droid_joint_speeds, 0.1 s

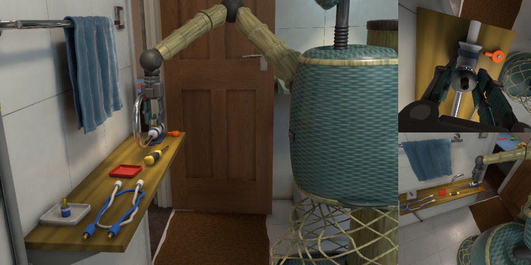R joints 146 42 30 112 -57 -65 -35, 674 -292 88, 0 0 -100, -97 25 0, 41. Torso joints 405. Base. Camera 573 1246 457, -5 -96 -27, -100 6 -4

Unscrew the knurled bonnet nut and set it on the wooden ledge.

[-0.15, 0.16, 0.27, 0.00, -0.17, -0.20, -1.83, 0.72, -0.005, 0.000, 0.000, 0.00]
